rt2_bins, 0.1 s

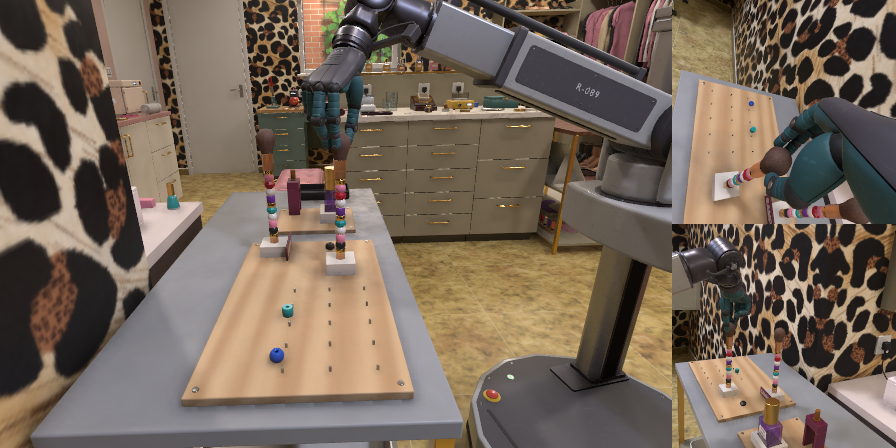R 669 -2 227, 0 0 -100, 74 67 0, 30, tips 15 24 122, 24 69 123, 7 69 123, -8 32 78, -18 32 70. Base. Camera 808 599 316, -20 -91 -35, -98 22 -2

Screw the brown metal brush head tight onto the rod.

0 128 128 128 128 128 94 218 128 132 127 128 126 128 128 125 127 128 128 127 128 127 127 128 128 128
